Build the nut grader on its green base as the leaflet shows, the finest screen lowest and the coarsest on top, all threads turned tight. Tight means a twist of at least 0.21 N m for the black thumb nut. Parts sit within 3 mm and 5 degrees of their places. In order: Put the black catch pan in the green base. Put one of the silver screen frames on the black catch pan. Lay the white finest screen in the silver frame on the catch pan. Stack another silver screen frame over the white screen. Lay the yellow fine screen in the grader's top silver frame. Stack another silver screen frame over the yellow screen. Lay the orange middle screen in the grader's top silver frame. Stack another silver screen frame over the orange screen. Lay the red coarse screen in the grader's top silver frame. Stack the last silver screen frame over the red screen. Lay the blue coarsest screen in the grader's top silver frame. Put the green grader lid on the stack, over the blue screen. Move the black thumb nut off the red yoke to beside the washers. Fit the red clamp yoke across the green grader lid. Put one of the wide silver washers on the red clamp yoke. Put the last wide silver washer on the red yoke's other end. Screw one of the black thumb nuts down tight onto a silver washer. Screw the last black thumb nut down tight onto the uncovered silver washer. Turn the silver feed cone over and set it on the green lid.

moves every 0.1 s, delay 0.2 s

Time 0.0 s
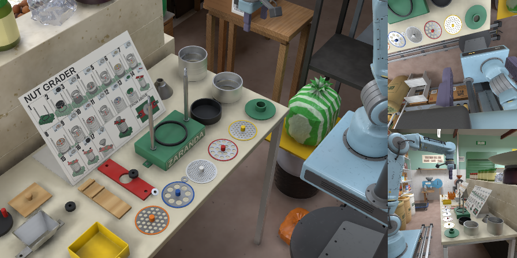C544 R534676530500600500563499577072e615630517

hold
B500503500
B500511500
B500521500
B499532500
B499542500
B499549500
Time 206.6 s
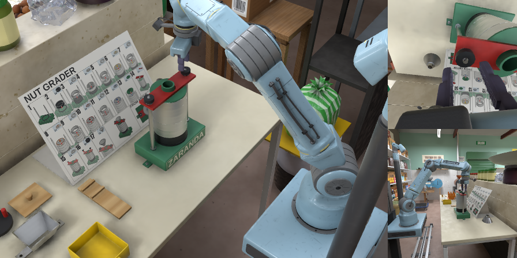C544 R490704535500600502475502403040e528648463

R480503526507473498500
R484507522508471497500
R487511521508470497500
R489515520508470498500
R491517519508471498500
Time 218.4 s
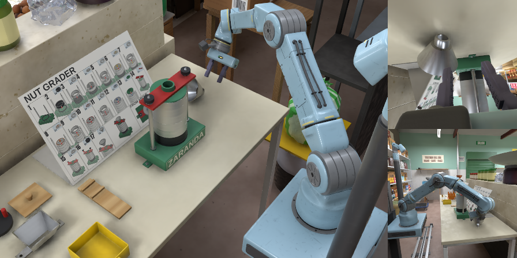C544 R510752573470583452587504452040e557675530

R499492491515474487500
R499491489515475487500
R498491489515475487500
R497491489515475487500
R495492489515474487500
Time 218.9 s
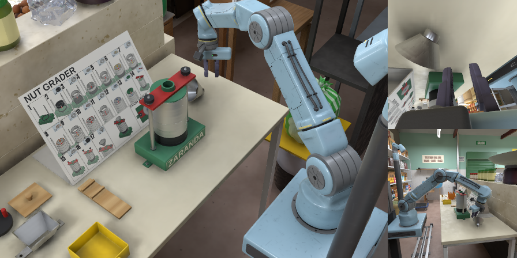C544 R510747568510595472599488496024e545667518

R494494490515474487500
R491498491515475487500
R488502492514476488500
R486509494511482491500
R487514497506491496500
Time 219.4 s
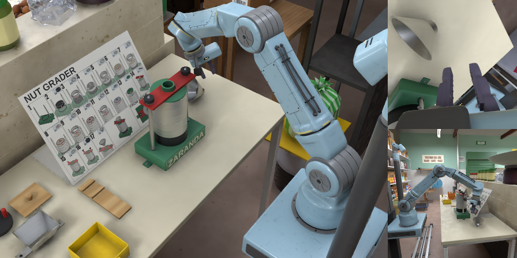C544 R506744563538592510586461534024e535660503

R492512499502497498500
R496505499
hold
hold
R495501507
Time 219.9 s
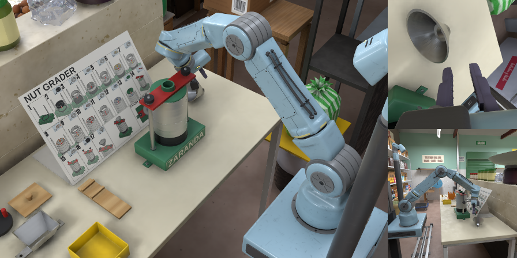C544 R501748562542588522578453541024e531662501

R491503513
R491508518500501500500
R493511519500502500500
R499515515
R505516510500501500486
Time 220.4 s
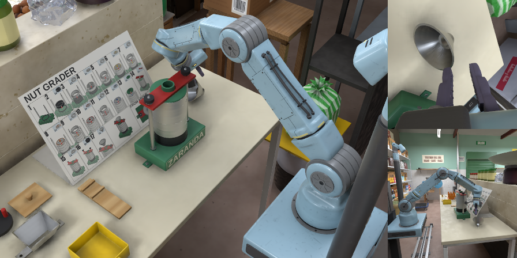C544 R498751568542588522578453540024e528669506

R508512505
R507508504
R504504502
hold
hold
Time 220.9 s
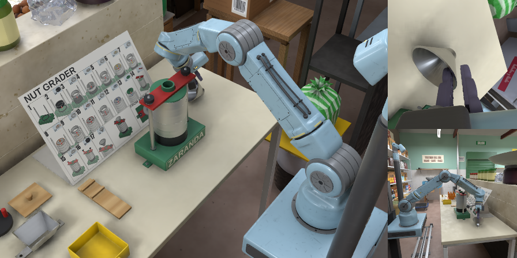C544 R501757572542588521579453539010e528672509

R500499500500500500490
hold
hold
hold
R500499500
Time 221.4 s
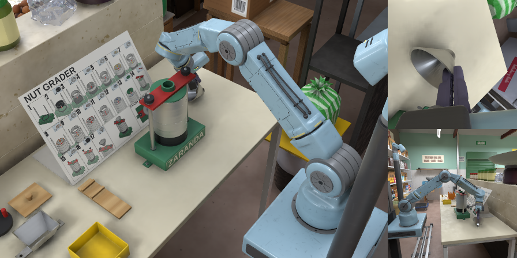C544 R501757572542588521579453539002e528672509

R500494500
R500486500
R499476498
R498467496500499500500
R494460492497497503500
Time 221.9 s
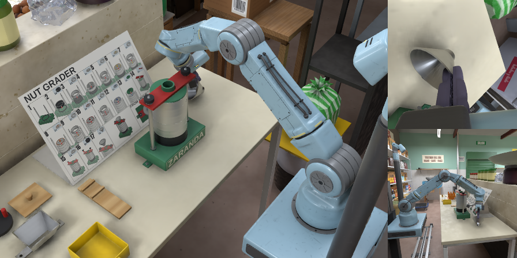C544 R501753572542588521579453539002e529669507

R491459488493495507500
R491465488491494510500e522481499
R491472488489493512500
R491475488488493512500
R491476488489493512500
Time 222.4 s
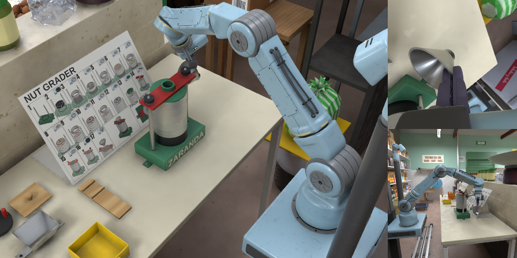C544 R497733567530594515580467550002e538659504

R491476488489493513500
R491475487489493513500
R491475486489492512500
R491475486488492512500
R492475485488493512500
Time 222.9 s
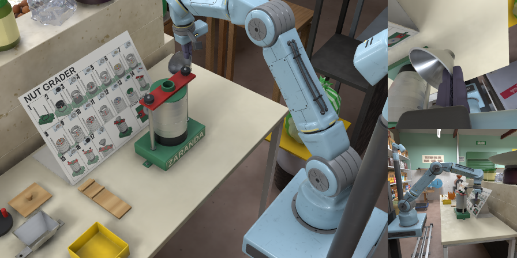C544 R492719560506600497576498565002e547654505

R493474484489493513500
R493474482489493513500
R494474481488493512500
R494476477488493512500
R494476472489492512500
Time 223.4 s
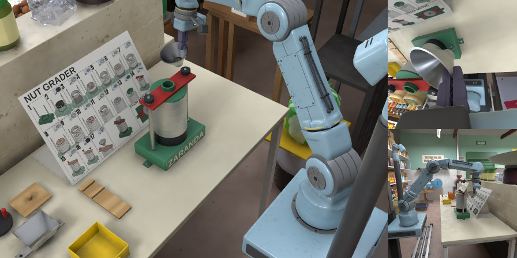C544 R488705551485596475563529572002e554652506

R495478464491493510500
R495480456492495508500
R497486452495497505500
R498494454498499502500
R498503466
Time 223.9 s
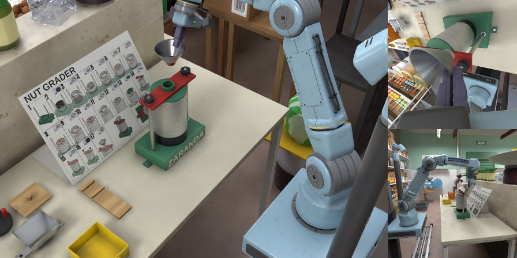C544 R484693532471585457547552571002e561644498

R499508480
R500506493
R500502498
hold
hold
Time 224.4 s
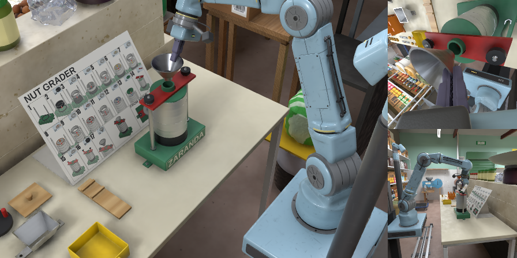C544 R483695519471585456547553571002e562640491

hold
R500502501
R500505501
R500506501
R500505501
R500505501
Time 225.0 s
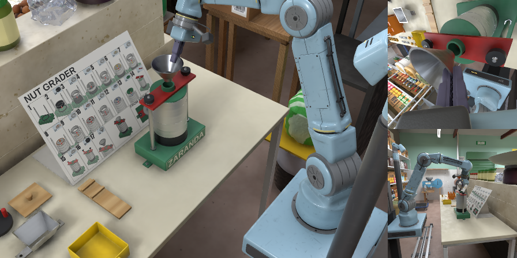C544 R483697519471585456547553571002e562640492

R499506500
R499506500
R500505500
R500505500
R500505500
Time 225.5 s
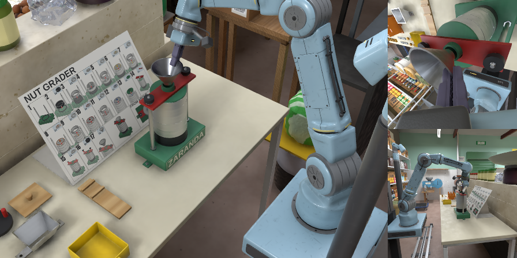C544 R483700520471585456547553571002e562641492

R500506500
R500506500
R500505500
R500504500
hold
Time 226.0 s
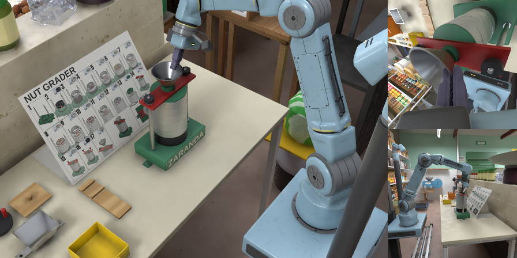C544 R483703520471585456547553571002e561641493

R500502499
R500502499
R500501500
hold
hold
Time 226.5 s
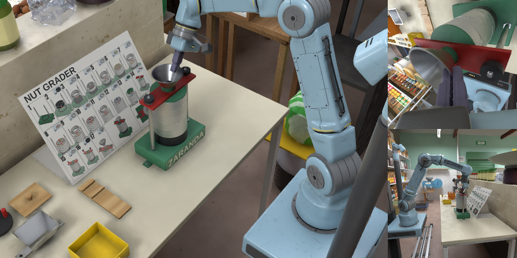C544 R483704519471585456546553571002e561641493

R500501500500500500510
R500501500500500500508
hold
hold
R500497501
R501491502
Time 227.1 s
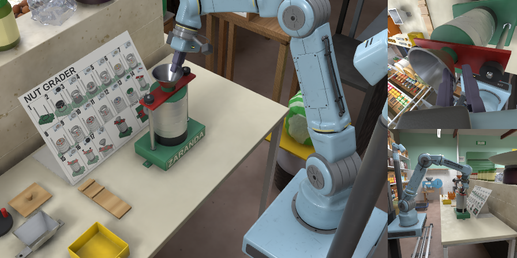C544 R483704519471585456546553571014e561641493

R505483505500500500536
R509473509
R517467507
R526464499
R533465489
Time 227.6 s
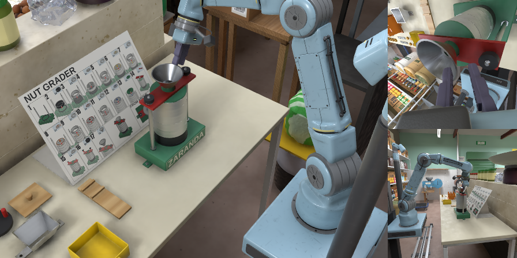C544 R486695522471585456547553571036e564640492

R535469482
R532475481
R525482484
R515490490
R506496495
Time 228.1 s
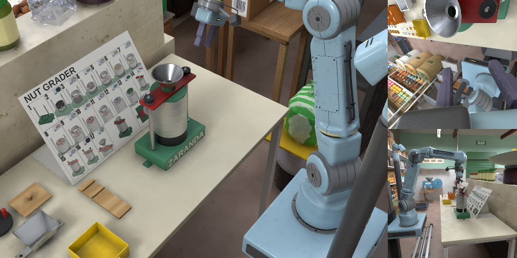C544 R503678515470585456547553571050e575632476

hold
hold
hold
hold
hold
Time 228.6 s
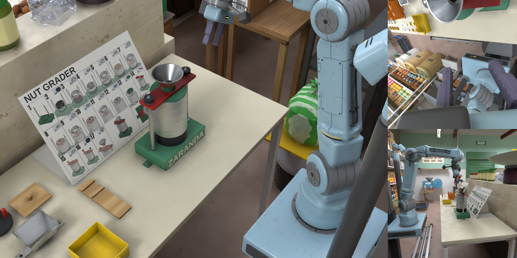C544 R506676513471585456547553571050e576631475

hold
hold
hold
hold
hold
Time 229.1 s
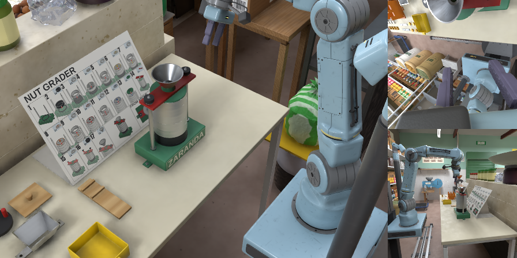C544 R506677513471585456546553571050e576631475

done
